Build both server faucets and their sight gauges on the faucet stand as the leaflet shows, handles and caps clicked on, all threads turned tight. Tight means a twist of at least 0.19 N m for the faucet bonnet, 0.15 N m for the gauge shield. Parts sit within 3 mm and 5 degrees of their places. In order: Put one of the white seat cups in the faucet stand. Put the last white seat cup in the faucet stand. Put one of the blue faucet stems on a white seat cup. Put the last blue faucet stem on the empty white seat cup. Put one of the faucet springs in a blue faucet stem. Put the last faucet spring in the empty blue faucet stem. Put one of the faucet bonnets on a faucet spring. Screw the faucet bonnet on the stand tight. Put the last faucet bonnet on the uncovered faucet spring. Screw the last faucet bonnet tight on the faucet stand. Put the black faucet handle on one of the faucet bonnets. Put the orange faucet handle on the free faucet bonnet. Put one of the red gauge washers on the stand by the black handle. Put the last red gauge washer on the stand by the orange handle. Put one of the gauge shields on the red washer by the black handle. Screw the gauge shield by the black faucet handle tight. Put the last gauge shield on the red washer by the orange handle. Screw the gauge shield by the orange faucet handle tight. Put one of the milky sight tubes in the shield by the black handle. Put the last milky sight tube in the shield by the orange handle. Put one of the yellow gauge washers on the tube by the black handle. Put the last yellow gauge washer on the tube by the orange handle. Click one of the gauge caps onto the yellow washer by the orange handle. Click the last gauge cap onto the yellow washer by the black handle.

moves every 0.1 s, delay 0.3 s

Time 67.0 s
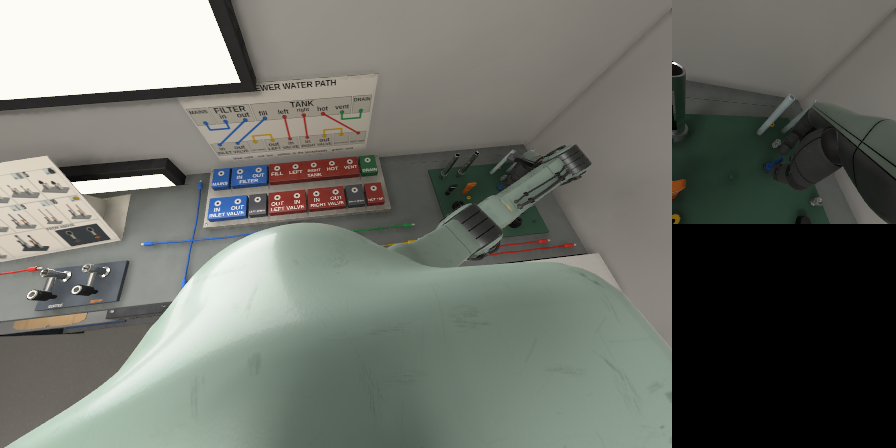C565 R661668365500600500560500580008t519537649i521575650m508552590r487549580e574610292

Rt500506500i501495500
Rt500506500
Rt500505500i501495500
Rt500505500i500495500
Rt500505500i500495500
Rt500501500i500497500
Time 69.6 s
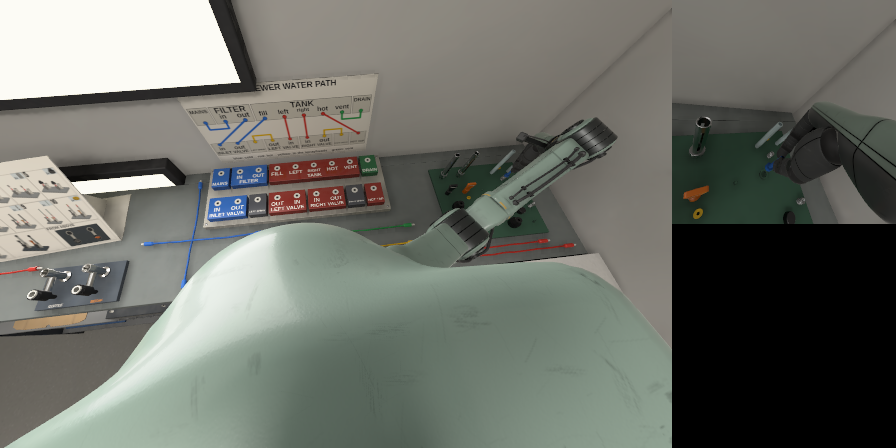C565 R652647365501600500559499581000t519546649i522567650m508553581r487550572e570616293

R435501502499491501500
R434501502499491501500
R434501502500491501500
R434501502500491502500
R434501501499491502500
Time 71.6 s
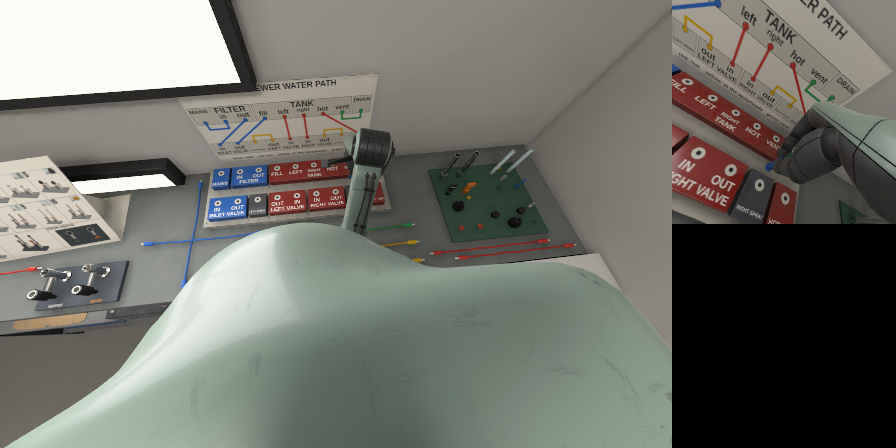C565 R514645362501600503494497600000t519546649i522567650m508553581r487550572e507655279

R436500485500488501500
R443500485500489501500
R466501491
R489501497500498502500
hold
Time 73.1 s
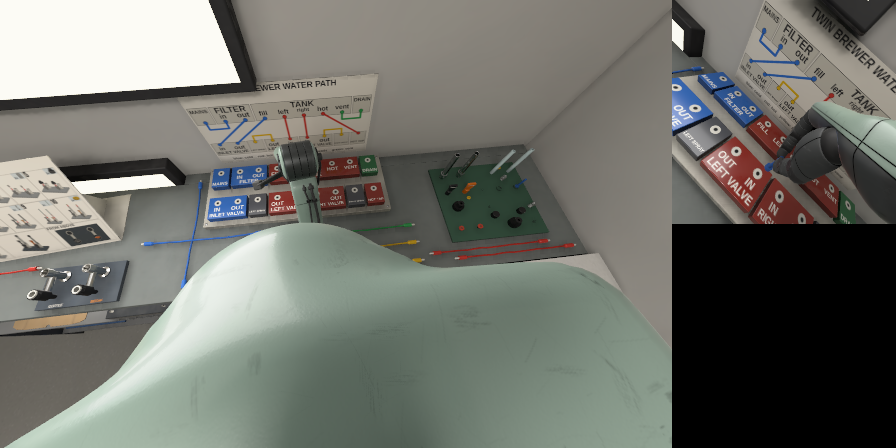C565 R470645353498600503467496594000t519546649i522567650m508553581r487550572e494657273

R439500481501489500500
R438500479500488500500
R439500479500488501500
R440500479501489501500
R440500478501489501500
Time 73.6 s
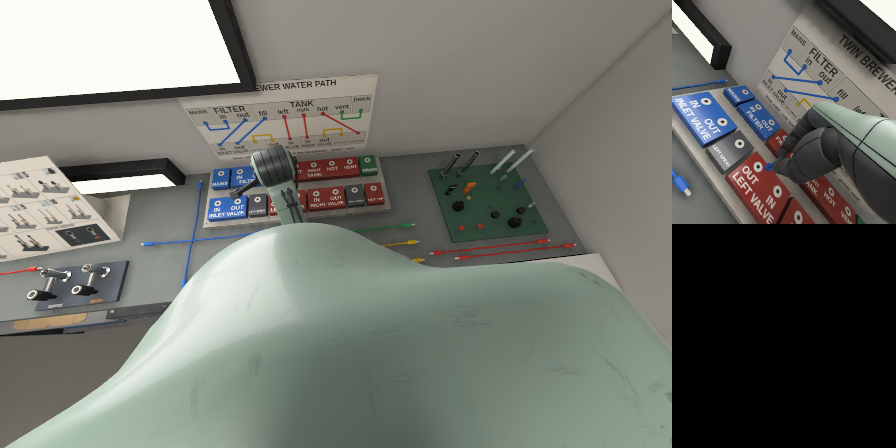C565 R452645347498600504456496590000t519546649i522567650m508553581r487550572e489657272

R440499476500489501500
R440499475500490502500
R441500476500490502500
R441500475500491501500
R441499474500492501500
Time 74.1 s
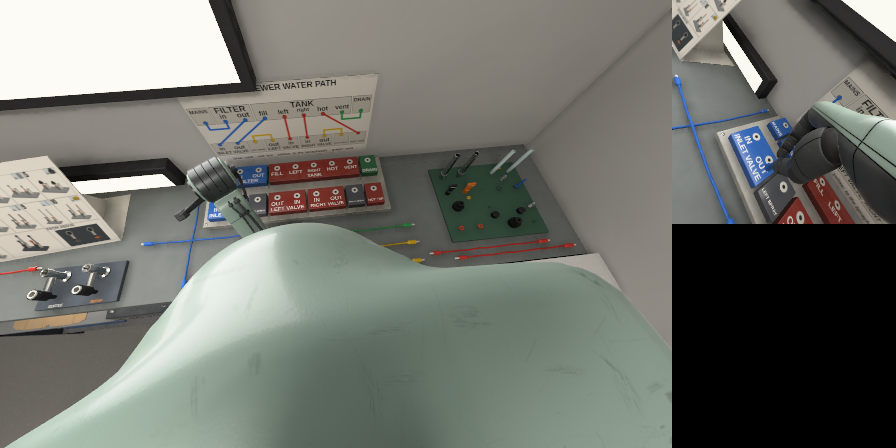C565 R418645335498600504438495578000t519546649i522567650m508553581r487550572e477655271

R442500473500492502500
R442500473500492502500
R442499472500492501500
R442499471500492501500
R443499471500492502500
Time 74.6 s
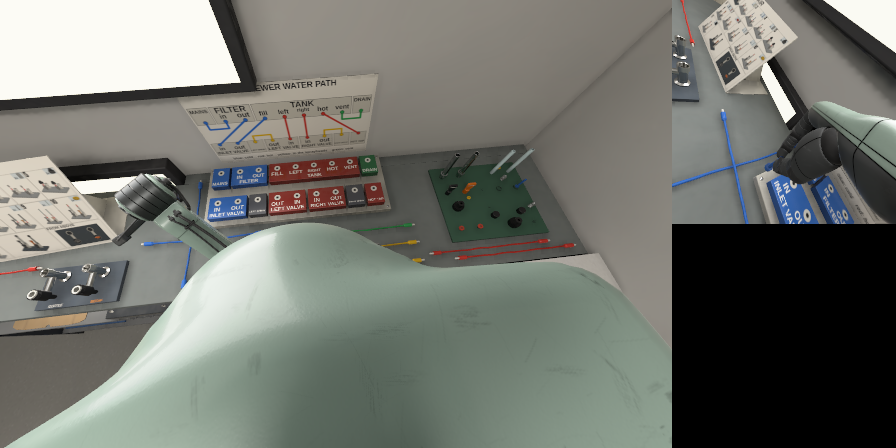C565 R386645321497600504426495567000t519546649i522567650m508553581r487550572e463651270

R443499470500492502500
R443499470500492502500
R444499470500492502500
R444500470500492502500
R444500470500492501500
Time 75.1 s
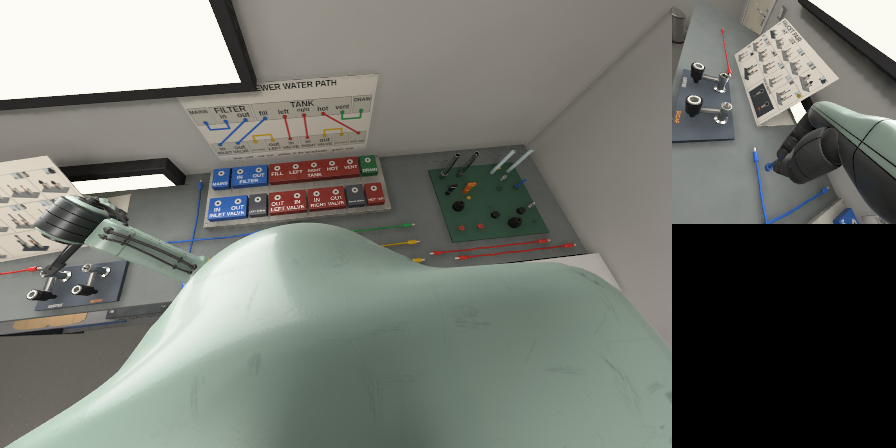C565 R354645306496600504417494555000t519546649i522567650m508553581r487550572e446644266

R444499470500493501500
R445498470500493502500
R448499472500493502500
R452499475500493502500
R457499478500494502500
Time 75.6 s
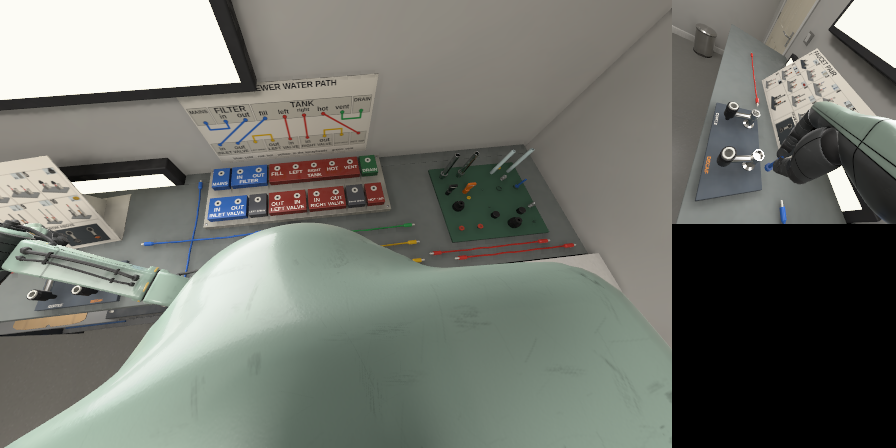C565 R323645289495600503410495542000t519546649i522567650m508553581r487550572e428631262

R462499480500495502500
R468499483500496502500
R473500486500496502500
R482506492500497502500
R490510497
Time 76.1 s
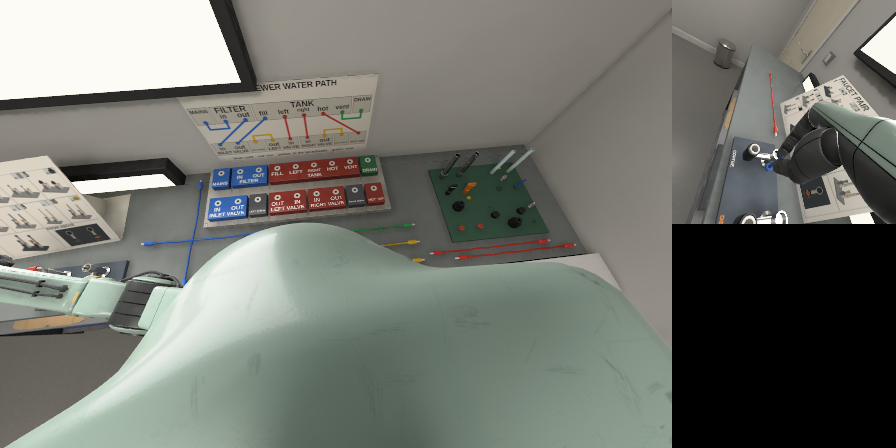C565 R297645275495600502405494531000t519546649i522567650m508553581r487550572e413612257

R496508500
hold
Rt502506499i501493498m500500499
hold
R500500500
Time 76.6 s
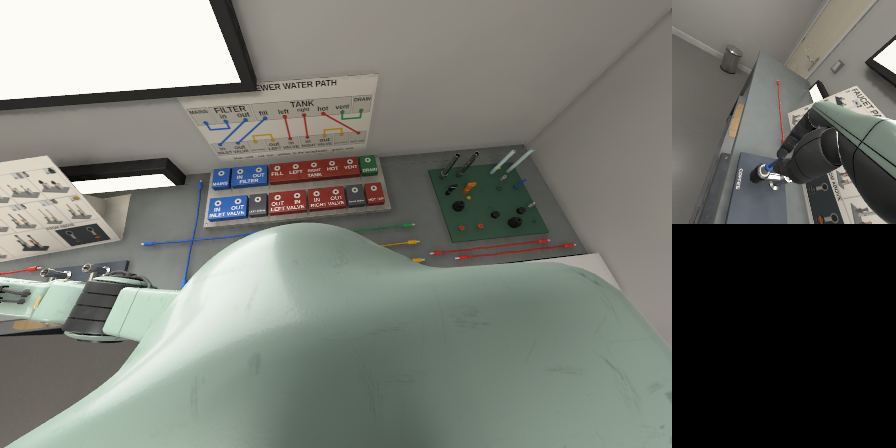C565 R288648270493600502404493527000t519546649i522567650m508553581r487550572e408603256

hold
hold
R502501499500501500500
R503503499500502500500
R502505499
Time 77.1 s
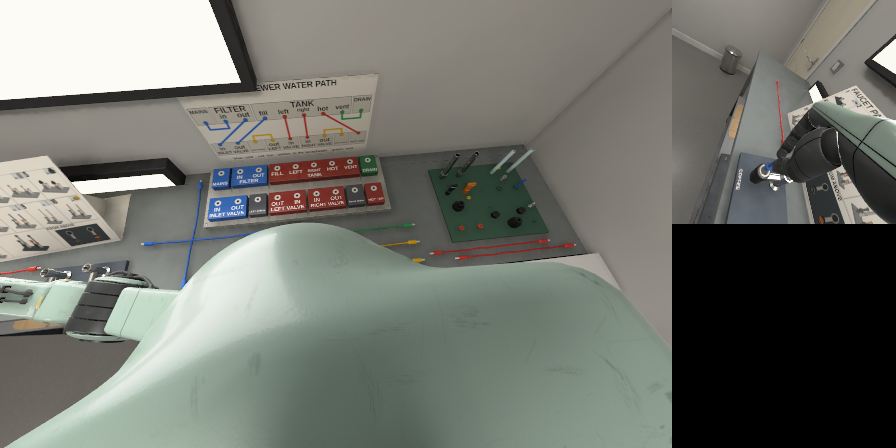C565 R288649270493600502404492527000t520545649i522567650m508553580r487550572e408603256

R500505500
R500506500
R500506500
R500506500
R500505500
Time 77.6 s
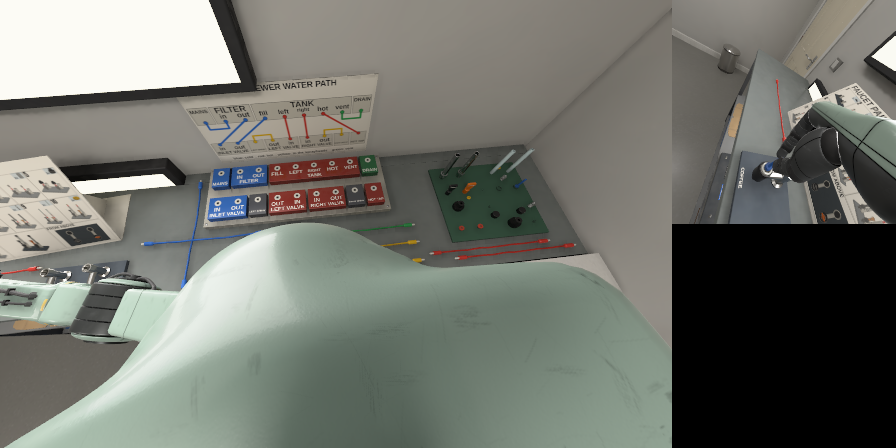C565 R289650270493600502405492529000t520545649i522567650m508553580r487550572e408605255

R501505500
hold
hold
hold
Rt500503499i500497499
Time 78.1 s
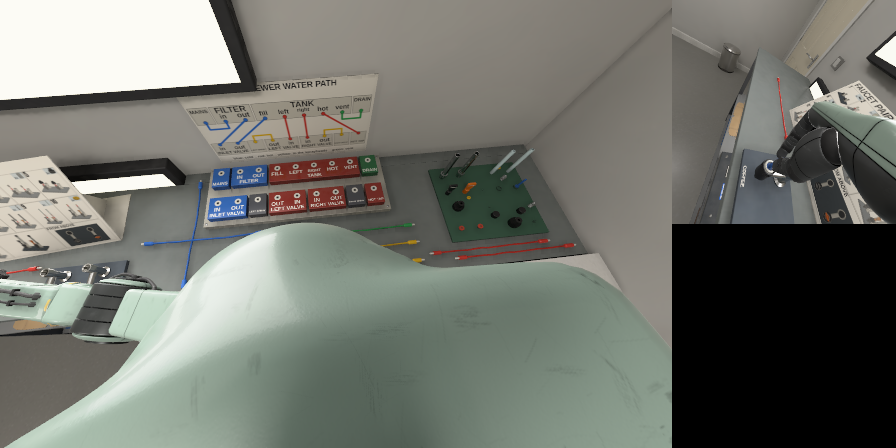C565 R289654270493600502405492529000t520545649i522567650m508553580r487550572e409605255

Rt500499500i500499500
Ri500501500
hold
Rt500499500i500501500
Ri500502500
Rt500496500i499504500
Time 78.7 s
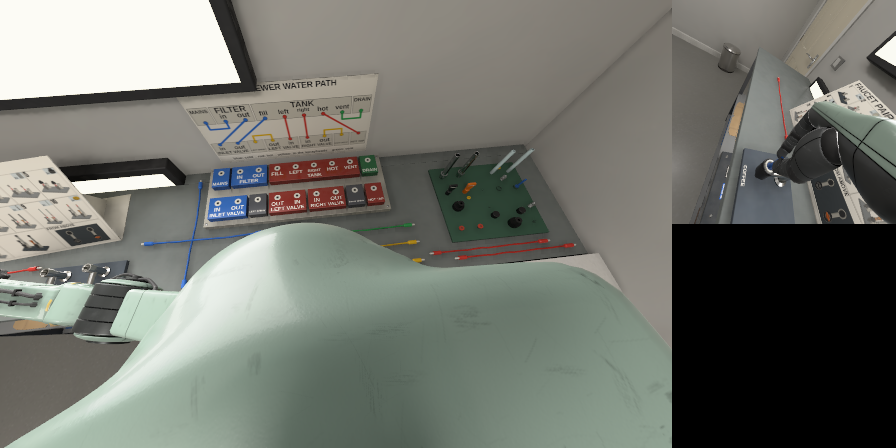C565 R289654270493600502405492529000t520544649i522568651m508553580r487550572e409606255

Rt501497500i500503500
Rt500499500i500501500m500499504r500499504
Rm500498505r500499506
R500496500t500501499m500498505r500499506
R500490500t500501499m500499504r500500504
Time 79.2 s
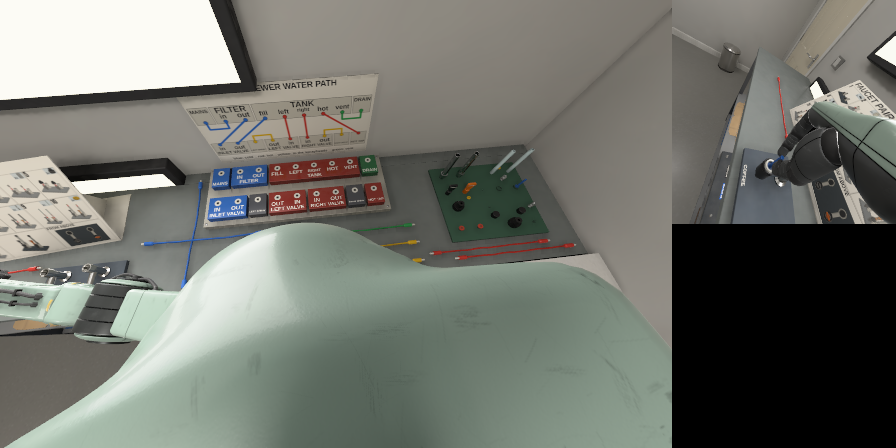C565 R289654270493600502405492529002t520541649i521571651m508553580r487550572e409606255

R500486500i500499500m500500503
R500485500m500501502
R500488500m500501502r500500501
Rm500501502
hold
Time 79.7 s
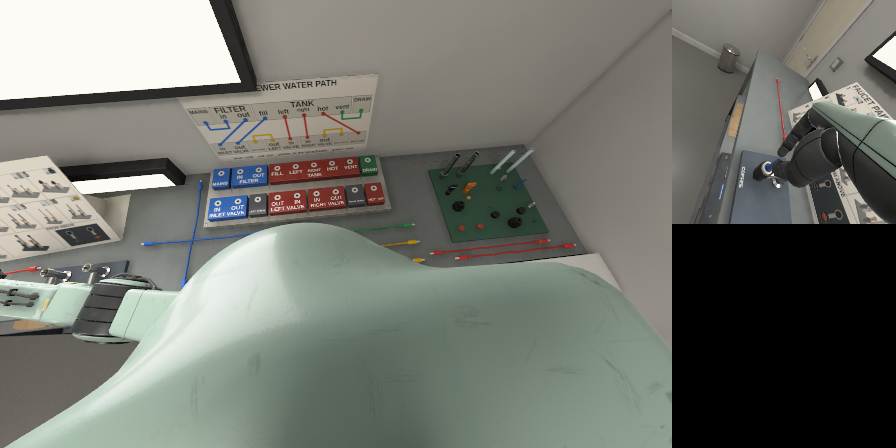C565 R289650270493600502405492529000t520542649i522571651m508551587r487548579e409605255

Rm500501501
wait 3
R501499500
hold
hold
R511497505500501500500t500498500i500502499
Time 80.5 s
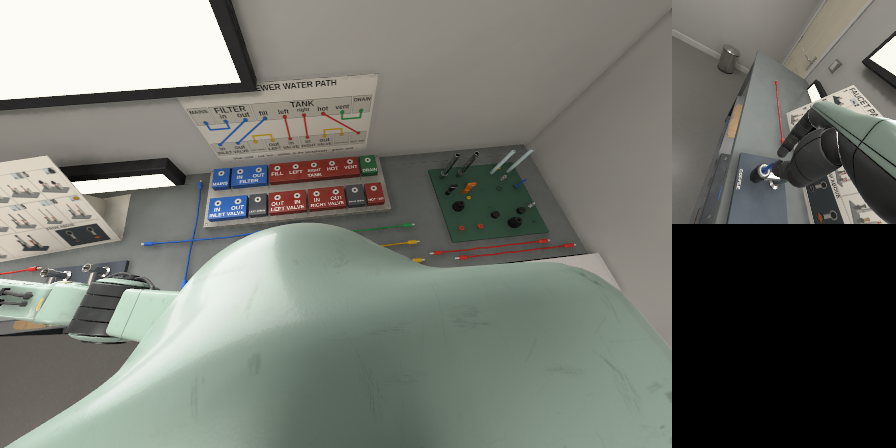C565 R289647270493600502405492529000t520542648i522570651m508552590r487548580e408604255

R522495511500503500500t499495500i499505499
R531496516500505499500i499505500
R535498518500506499500t500497500
R539500520500506499500
R544501522500507499500
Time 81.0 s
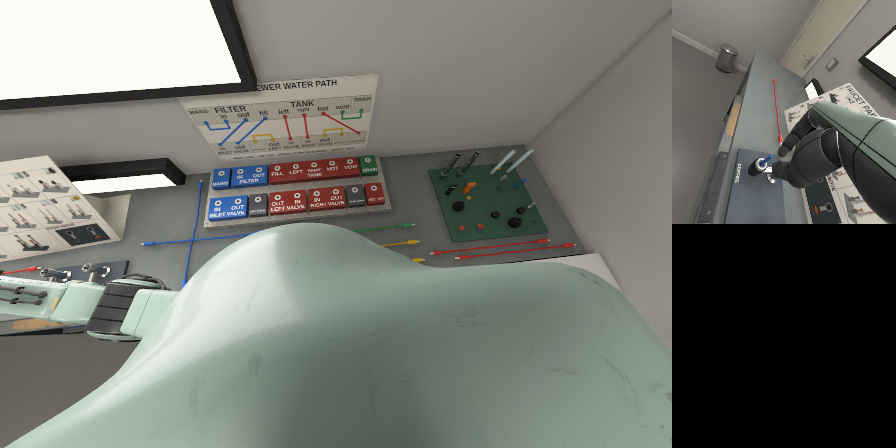C565 R294646272492600503405492531003t520540648i521572650m508553590r487549580e412610256

R548501524500507499500
R554501527499508499500
R558500529499509499500
R559500531500510498500
R559500531500510498500
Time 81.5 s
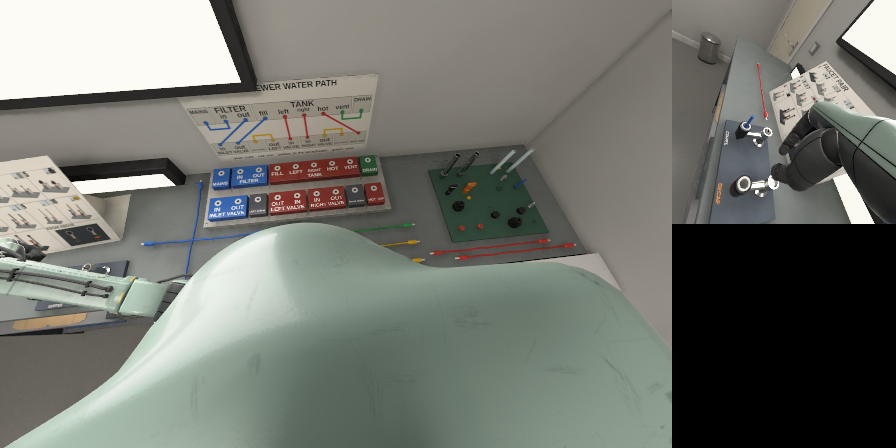C565 R316646283493600504410492542007t520537648i521575650m508553590r487549580e426629259

R559501529500509498500
R559501530500509498500
R559500530499509498500
R559500530499510498500
R558500530500510498500
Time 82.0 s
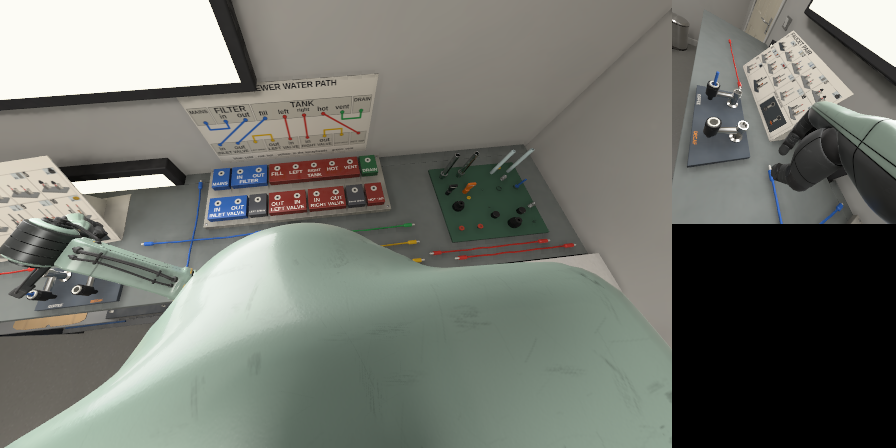C565 R348646299494600504418492557007t520537648i521575650m508553590r487549580e444643263

R558500531500510498500
R559500531500510498500
R559501531500510499500
R559501531500511499500
R559500531500513498500
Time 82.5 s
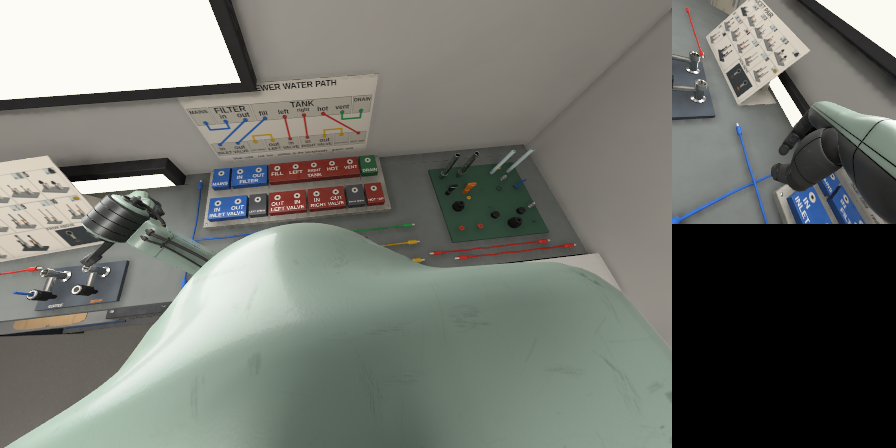C565 R381645315495600504430494571007t520537648i521575650m508553590r487549580e461651266

R559500530499514498500
R558500531499514499500
R558500531500515499500
R559500531500515499500
R559500531500515499500
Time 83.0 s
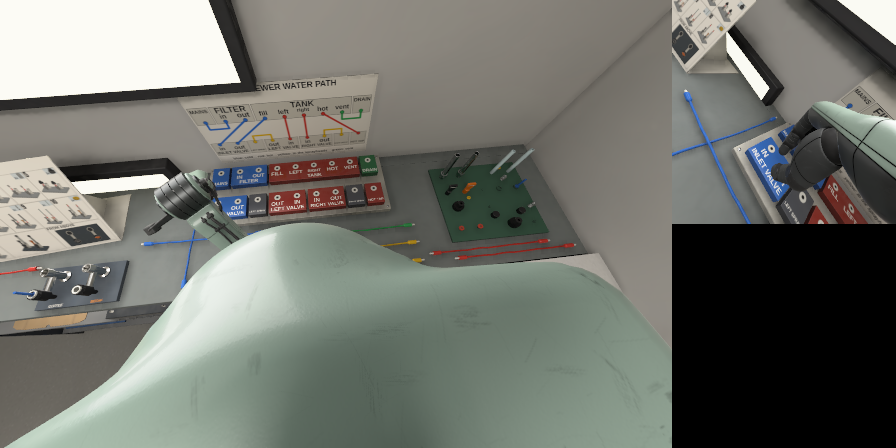C565 R413646331497600504447495585007t520537648i521575650m508553590r487549580e475656268

R559500531500515498500
R559500530499515498500
R560500528499516499500
R561500526500516499500
R562500523500516499500
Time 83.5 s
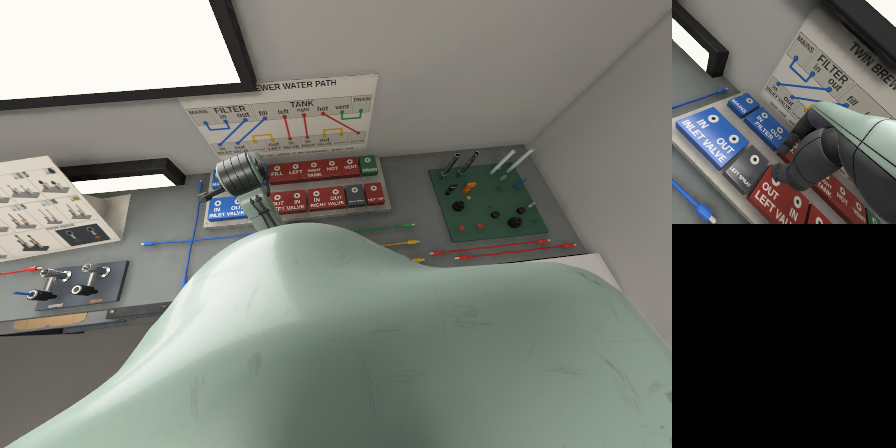C565 R445646347498600503472496596007t520537648i521575650m508553590r487549580e485657271

R563500520500517499500
R564500518500517498500
R565500516500516498500
R565500514500515499500
R566500512500514499500
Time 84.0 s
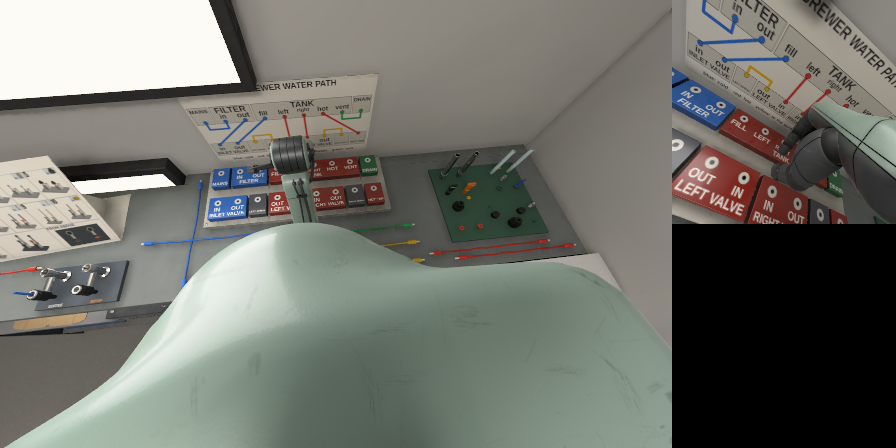C565 R479646360499600502501498600007t520537648i521575650m508553590r487549580e493656276

R566499510500513499500
R566499508500514499500
R566500507500514499500
R565500505500514499500
R563500504500513499500
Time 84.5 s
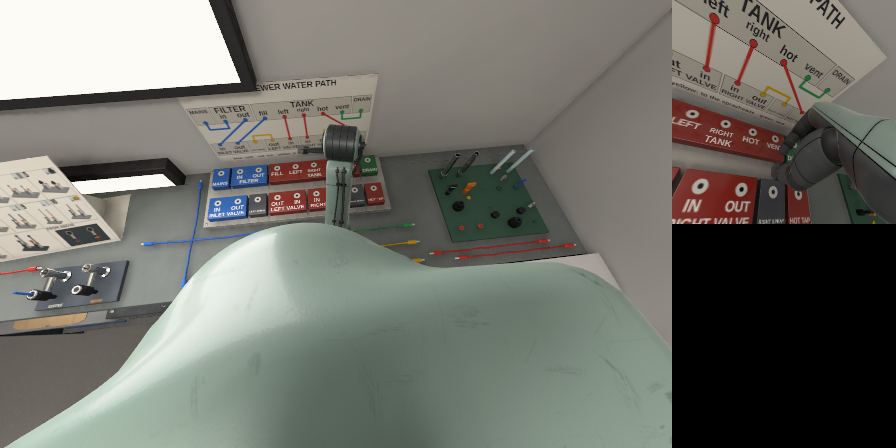C565 R514646366500600501528499596007t520537648i521575650m508553590r487549580e504655281

R558500503500512499500
R552500501499511499500
R545499500500510499500
R540499500500509499500
R533500500500508499500
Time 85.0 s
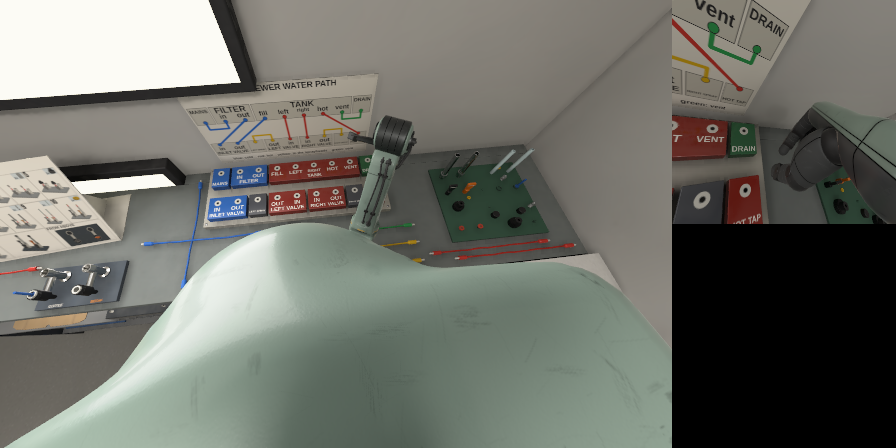C565 R548646369500600500550500586007t520537648i521575650m508553590r487549580e515651286

R526500500500506499500
R514500500
hold
hold
hold
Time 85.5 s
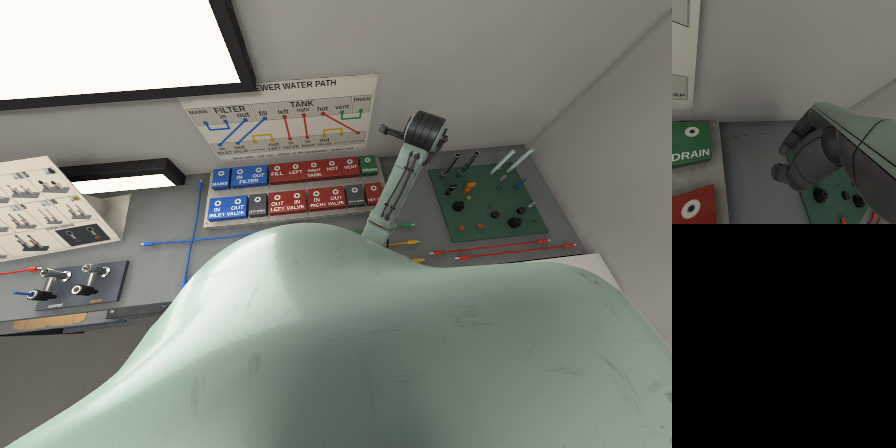C565 R568646368500600499563501578007t520537648i521575650m508553590r487549580e523648289

hold
hold
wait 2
R499500501
B500500493
R500500500 B500500482
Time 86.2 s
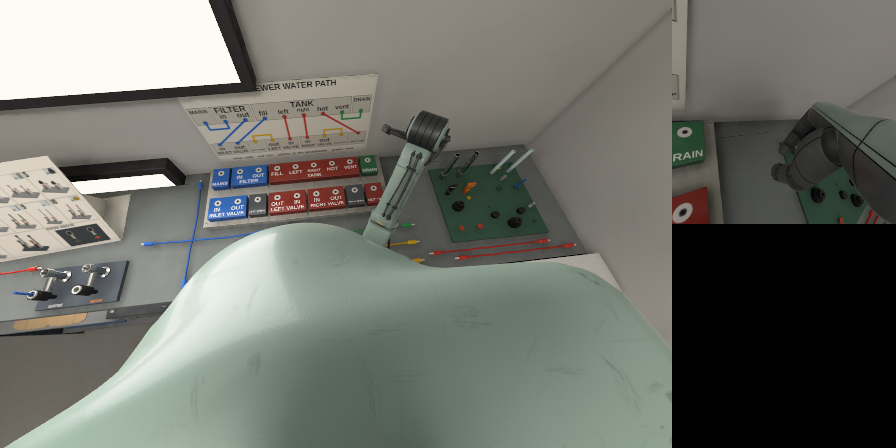C565 R570646368501600499563500577007t520537648i521575650m508553590r487549580e524648289

B500500470
R502500499 B500500461
B500500452
B500500446
B500500441
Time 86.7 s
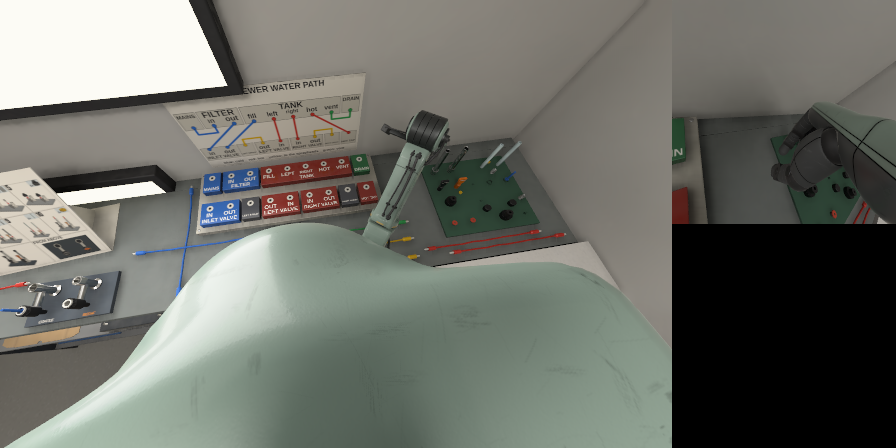C565 R569646368501600499563500577007t520537648i521575650m508553590r487549580e523648289

B500500440
R501500499 B500500440
B500500443
B500500448
R499499500 B500500456
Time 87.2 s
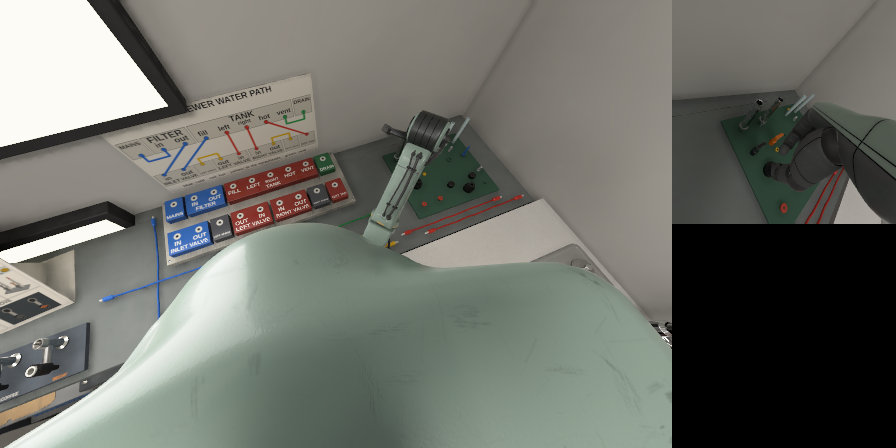C565 R570646368500600499563500577007t520537648i521575650m508553590r487549580e522648289

B500500465
B500500476
R498500501 B500500487
hold
hold
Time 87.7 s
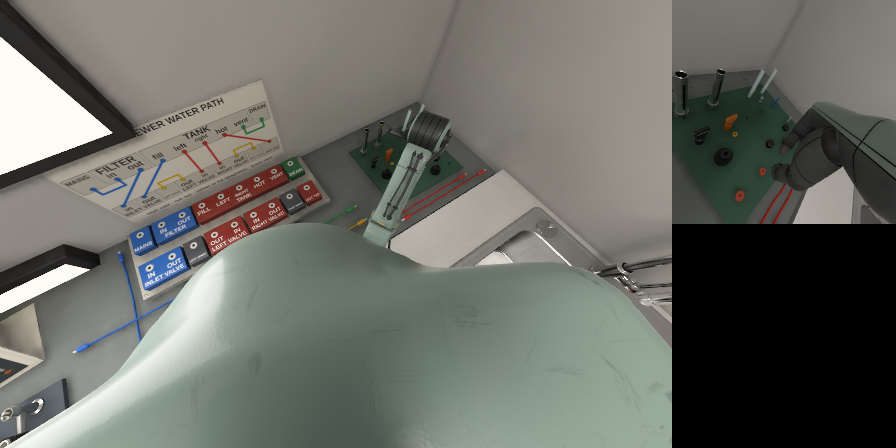C565 R570646368500600500563500577007t520537648i521575650m508553590r487549580e523648289

hold
hold
hold
R504502510
R509504522
R513505532
